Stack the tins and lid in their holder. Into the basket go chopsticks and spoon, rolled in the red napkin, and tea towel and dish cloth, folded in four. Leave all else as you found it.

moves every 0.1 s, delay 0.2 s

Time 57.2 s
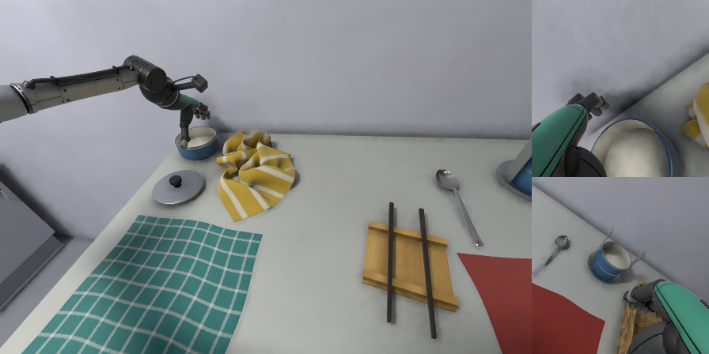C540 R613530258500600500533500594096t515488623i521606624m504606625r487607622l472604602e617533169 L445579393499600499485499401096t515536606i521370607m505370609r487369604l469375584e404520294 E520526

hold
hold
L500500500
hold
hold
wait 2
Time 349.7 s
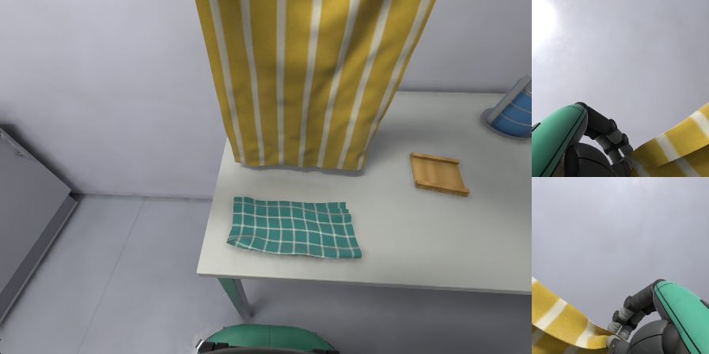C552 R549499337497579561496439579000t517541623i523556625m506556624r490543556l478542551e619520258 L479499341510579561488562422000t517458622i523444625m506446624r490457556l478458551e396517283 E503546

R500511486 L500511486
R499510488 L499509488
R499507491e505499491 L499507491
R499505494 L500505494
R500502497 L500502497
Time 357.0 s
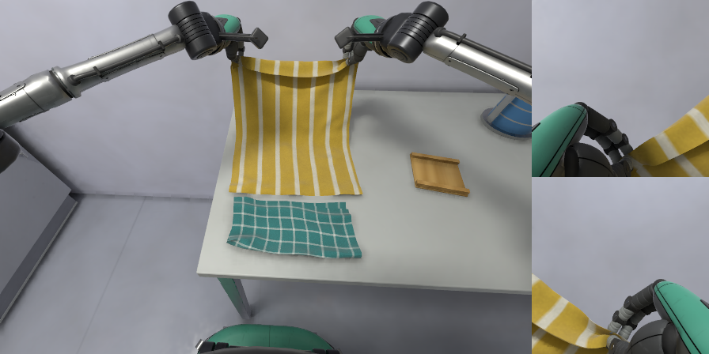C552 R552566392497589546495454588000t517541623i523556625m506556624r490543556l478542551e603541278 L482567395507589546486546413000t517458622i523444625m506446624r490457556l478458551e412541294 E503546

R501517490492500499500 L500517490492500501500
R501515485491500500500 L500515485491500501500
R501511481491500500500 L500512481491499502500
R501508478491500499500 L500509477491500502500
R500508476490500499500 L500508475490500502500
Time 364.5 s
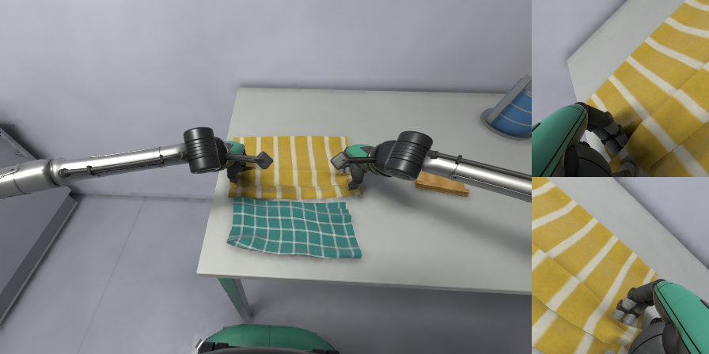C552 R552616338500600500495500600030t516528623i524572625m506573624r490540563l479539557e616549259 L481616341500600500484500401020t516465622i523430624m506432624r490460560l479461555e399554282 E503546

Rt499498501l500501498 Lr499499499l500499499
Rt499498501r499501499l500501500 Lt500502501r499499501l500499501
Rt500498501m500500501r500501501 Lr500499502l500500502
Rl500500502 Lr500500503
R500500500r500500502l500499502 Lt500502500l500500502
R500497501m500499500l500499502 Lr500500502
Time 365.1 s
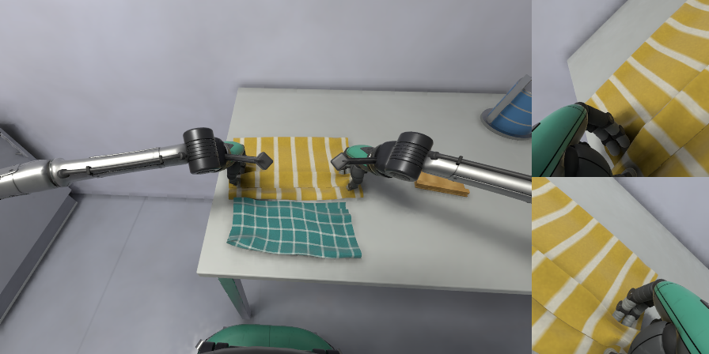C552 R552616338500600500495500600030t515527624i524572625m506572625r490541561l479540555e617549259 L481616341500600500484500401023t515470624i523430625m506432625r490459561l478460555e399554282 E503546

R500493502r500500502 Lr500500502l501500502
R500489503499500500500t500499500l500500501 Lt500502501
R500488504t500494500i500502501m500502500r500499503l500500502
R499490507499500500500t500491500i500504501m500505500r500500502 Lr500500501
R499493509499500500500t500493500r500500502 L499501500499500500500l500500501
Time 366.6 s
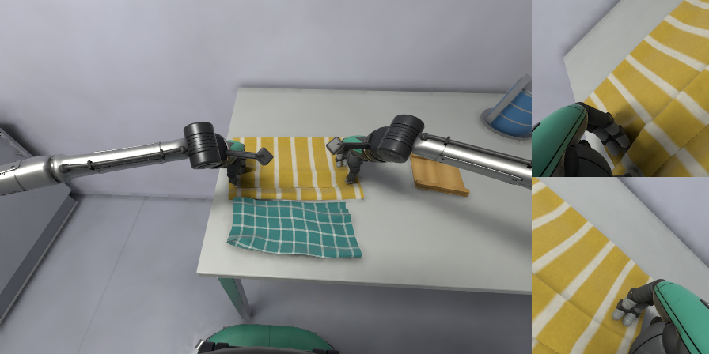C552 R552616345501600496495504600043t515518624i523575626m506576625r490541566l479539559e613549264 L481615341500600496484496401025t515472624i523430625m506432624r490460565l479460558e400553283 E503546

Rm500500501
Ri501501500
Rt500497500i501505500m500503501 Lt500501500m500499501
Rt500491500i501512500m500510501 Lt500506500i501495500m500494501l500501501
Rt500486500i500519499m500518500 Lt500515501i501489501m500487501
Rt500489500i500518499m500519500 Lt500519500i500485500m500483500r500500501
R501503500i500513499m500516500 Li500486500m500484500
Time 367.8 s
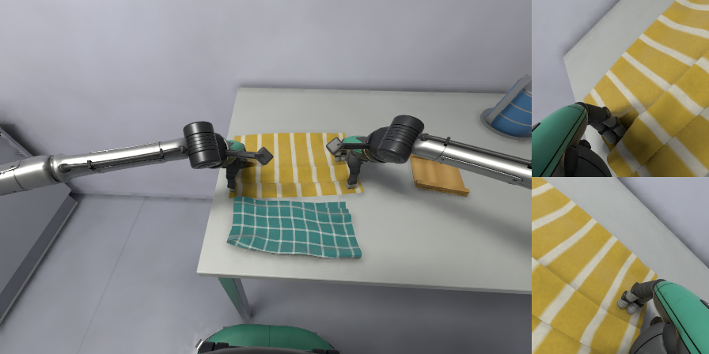C552 R552616345501600496495504600076t515504624i524592625m506596624r490541566l479539559e613549265 L481615341500600496484496401065t515492624i524411625m506413625r490460566l479461559e400553283 E503546

Rm500498501 L500503501i500501500m500497501
Rm500497501 Li500502500m500498501
Rm500496501 Lt500495500m500501501
Rm500496501 Lt500490500i500504500m500504500r500500498l500499498
R501502499m500495501 L499502501t500489499i500505500m500505500r500500497l501500497
Rm500495501 Lt500493500r500500497l501499497
Rm500495501 Li500504500m500504500r500500497l501499497
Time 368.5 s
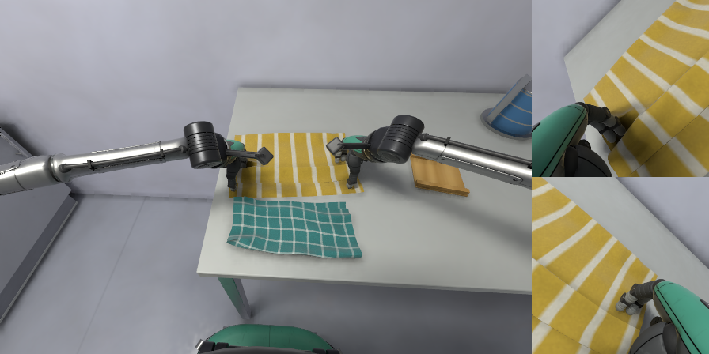C552 R552615345501600497495503600074t515504624i524590625m506594625r490541566l479539559e613549264 L481615341500600497484497401057t515486624i524413625m507414625r490460565l478461558e400553283 E503546

R500503498m500496501 L500502500r500500497
Rm500496500 Lt500511500i500498500m500497501r500500502l500501504
Lm500495501r500500502
Li500497500m500494501r500500502
Lr500500502l500500501
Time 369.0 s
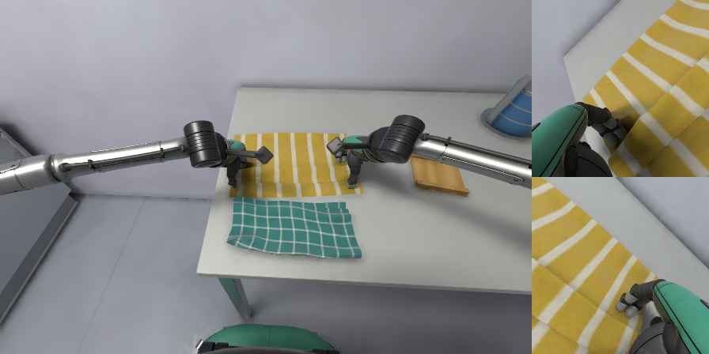C552 R552615345501600497495503600071t515504624i524590625m506590625r490541566l479539559e613549264 L481615342500600496484496401054t515486624i523416625m506417625r490460563l479461557e400553283 E503546

Li500498500m500495501
R500501499 L500501501
R500498500497500500500m500499501 L500497502497499501500
R499495501495500500500 L501492504496499501500i500500501m499497501
R498491503494501500500 L504486506494499501500i500501500e507490509
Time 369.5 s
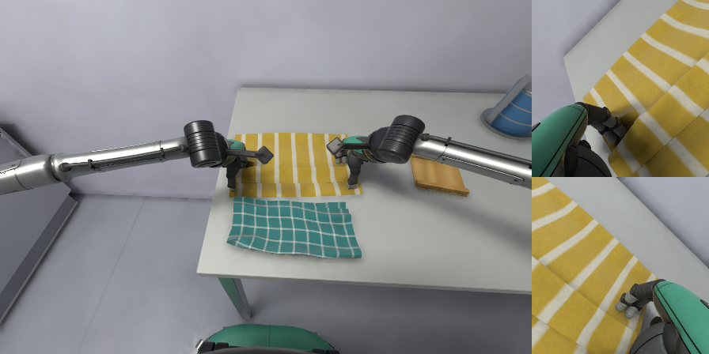C552 R552615345501600495495505600071t515504624i524590625m506588625r490541566l479539559e613549264 L481615341499600495484495401064t515492624i524413625m507413625r490460565l479461560e400553283 E503546

R497489504494502500500m500501500 L506483507493499501500m500502500
R494492504494501500500 L509488511494499501500
R492496504494501500500m500502499 L513495514495499500500m501503499
R491498506495501500500 L516499517495499500500
R491500506496501499500 L517501517496498501500
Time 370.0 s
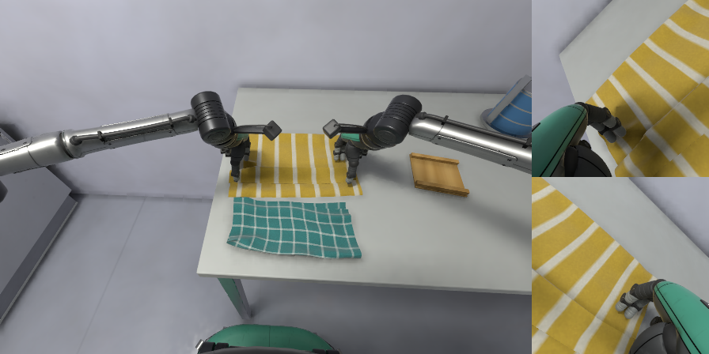C552 R550612346500599484497516599071t515504624i524590625m506589626r490541566l479539559e610548269 L485609346498599484486484402064t515492624i523414625m506413626r490460565l479461560e407550289 E503546

R492501503497501499500 L513503511497499501500
R495501500498501500500 L508505504
R497502498 L504507499
R498502497 L502507496
R499502498 L500505497
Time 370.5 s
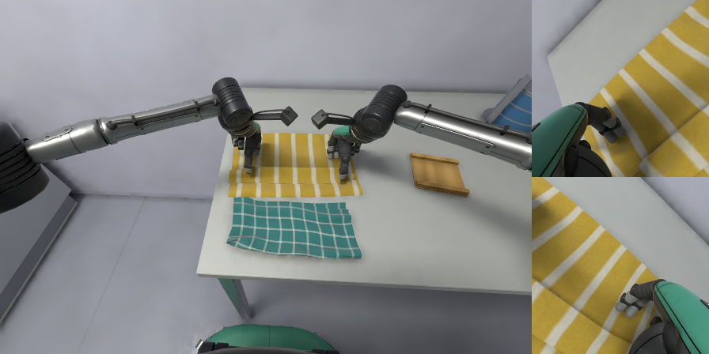C552 R546612347500598479499521598072t515504624i524590625m506590625r490541566l479539559e606548273 L491611350497598479488479403063t515492624i523414625m507414625r490460565l479461560e415552293 E503546

hold
hold
hold
R500499495 L500499495
R499499491 L500499490
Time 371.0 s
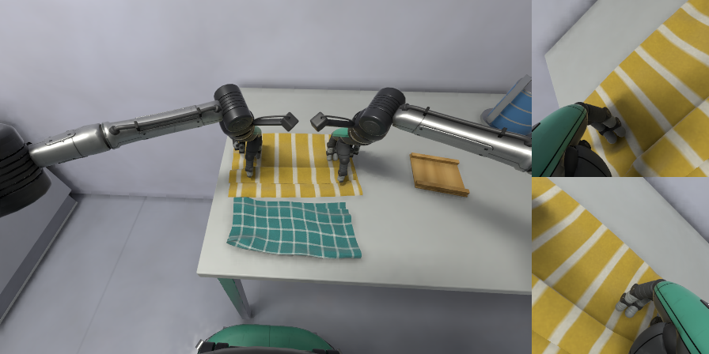C552 R546613347500598479499521598072t515504624i524590625m506590625r490541566l479539559e606549273 L491613350497598480487479403063t515492624i523414625m507414625r490460565l479461560e415552293 E503546

R499500489 L500499488
R500500488 L499500489
R500500489 L499500489
R499500489 L499500488
R499500489 L499500488e495498498
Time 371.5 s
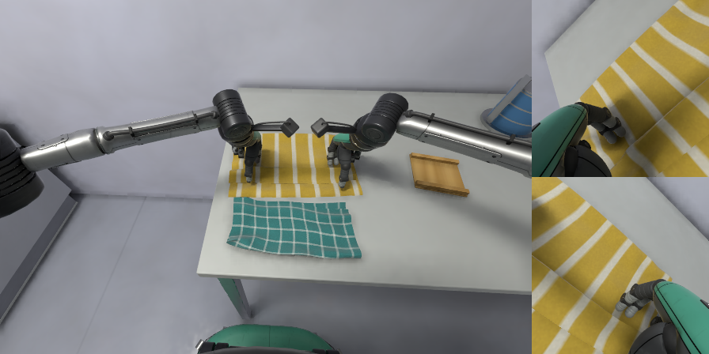C552 R546613342500598479499521598072t515504624i524590625m506590625r490541566l479539559e608549270 L491612344498598480488480403063t515492624i523414625m507414625r490460565l479461560e412553291 E503546

R500500489 L499500488e495497499
R500500489 L500500489
R500500489 L500500489
R499499490 L500499489
R499499490e503496497 L499499488
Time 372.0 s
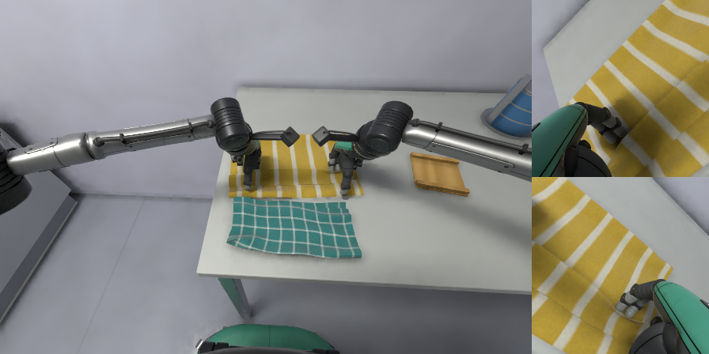C552 R545612336500598479499521598072t515504624i524590625m506590625r490541566l479539559e611548267 L491612338497598480488480403063t515492624i523414625m507414625r490460565l479461560e410552290 E503546

R500500489 L499500488
R499499490 L499500489
R500501493 L500500493
R500500498
hold
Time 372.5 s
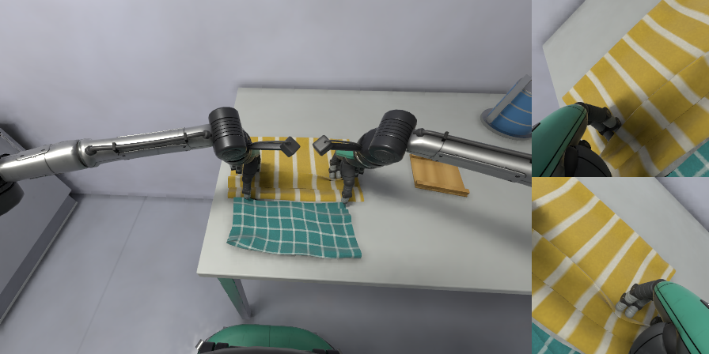C552 R545613331500598480499520598072t515504624i524590625m506590625r490541566l479539559e613548266 L490612333497598480488480403063t515492624i523414625m507414625r490460565l479461560e408552289 E503546

hold
hold
R500493501t500505500i500495500m500495500 L500494502t500494500i500506500m500505500
R501487504502500500500t500511500i500489500m500489500 L500487504501500500500
R502483507503500500500t500512500i500488500m500488500 L500483507503500499500i500506500m500505500
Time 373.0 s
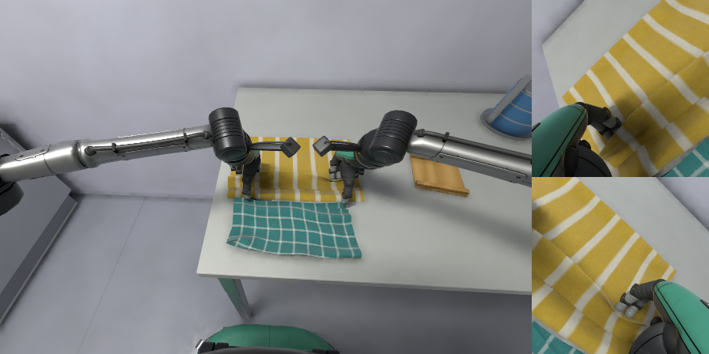C552 R545612331500598479499521598070t515504624i524589625m506589625r490541566l479539559e613547266 L490612333497598480488479403061t515491624i524415625m507415625r490460565l479461560e408552289 E503546

R503483510503500500500t500503500i500499500m500499500 L499483510503500499500t500495500i500505500m500505500
R503488516503500500500t501513499i499494500m500495499r500500498l500500499 L499489516504500500500i500504500m500505500
R503495522504500500500t500502500i500497500m500496500r499500500l500500501 L499496522504500500500t499500500i500501500m499500500
R503499526504500500500t500502500l500500501 L500499525504500500500t500492500i500504500m500503500r500499499l500500499
R504500527504500500500t500508499i500495500m500495500r499500500l500500499 L500499527504500499500t500499500i500501500m500501500r500499501l500499500
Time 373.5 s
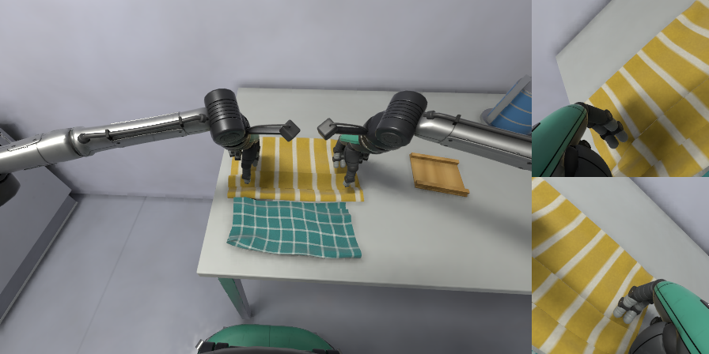C552 R547605339500599485499515599043t516520624i523577625m506578625r490540565l479539559e612546267 L490605340498599485487485402046t515484624i523423625m506423625r490460565l479461560e408550290 E503546

R504499528505500500500t500499500i501500500m500500501r500500501l500499500 L500499528504500499500t500494500i500503500m500504500r500499500e507497505
R504499528505500500500i500501500m500501500e493498509 L499499529504500499500t500502500i500499500m500500501r500500501l500500501e508496505
R504499528504500500500l500500501 L499499528505500500500m500499500
R504500528504500500500 L499500528505500500500m500499500
R503502527505500500500 L499502526504500499500
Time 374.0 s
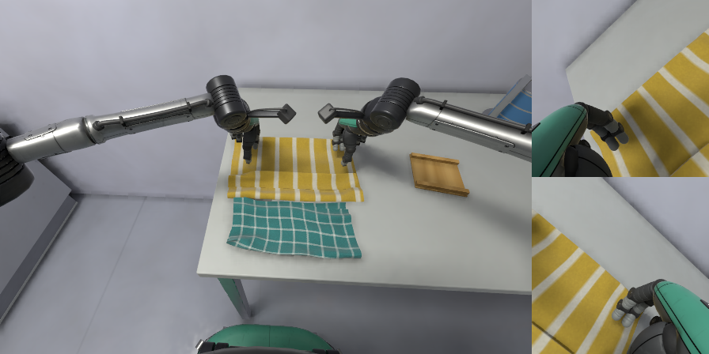C552 R549605354500600492499508600043t515518624i524576625m506576625r490540566l478539560e608546272 L490605356499600492487492401042t515481624i523424625m506424626r490460566l478461560e412549293 E503546

R503504525505500500500 L500504524504500499500
R503508520 L500508520504500500500
R502511516503500500500 L500511516503500500500
R501510511 L499510511
R501507507502500500500 L499507508502500499500
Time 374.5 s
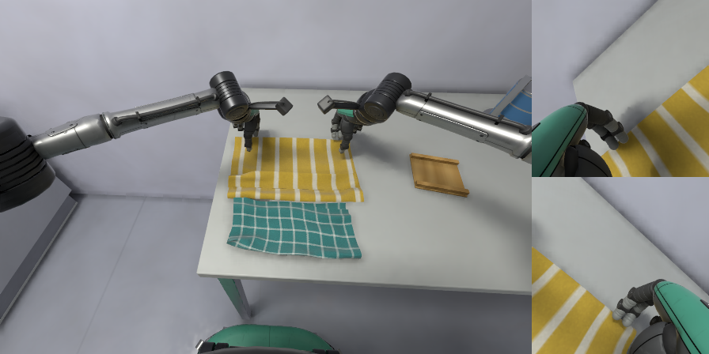C552 R550609366500600498498502600044t515517624i524576625m506576625r490540567l478539560e603549276 L490609368500600498487498401043t515482624i523424625m506424625r490460566l478461560e417551294 E503546

R500503504 L499504504
hold
hold
hold
hold
R500500503 L500500504
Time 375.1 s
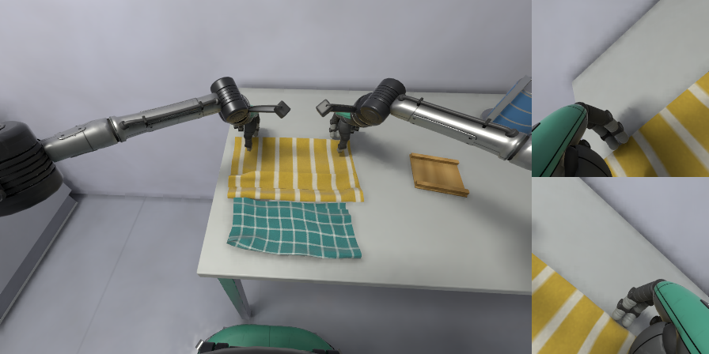C552 R551611369500600500498500600044t515517624i524576625m506576625r490540567l478539560e602550277 L490611370500600500487500401043t515482624i523424625m506424625r490460566l478461560e418552294 E503546

R501500507499500500500 L501500508499500500500
R501501511498500500500 L501500512498500501500
R500502512498500500500 L501501514498500501500
R500504510498500500500 L501504511
R500506506 L500506507499500500500
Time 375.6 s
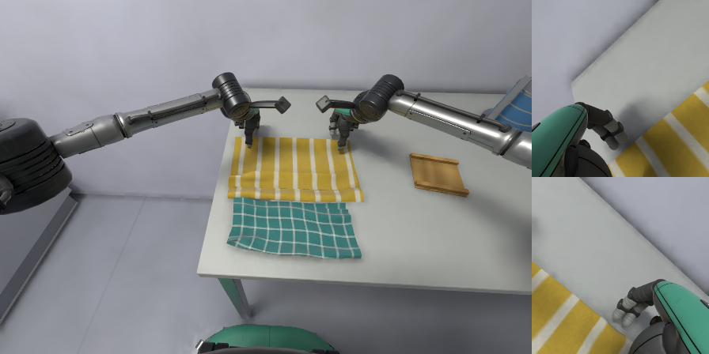C552 R551611372500600498498502600044t515517624i524576625m506576625r490540567l478539560e598550279 L490611375500600497487497401043t515482624i523424625m506424625r490460566l478461560e422552296 E503546

R500509503 L500508503
R500511501 L500509501
R500509501 L500509500e502500501
R500506500 L500507501
R500504500
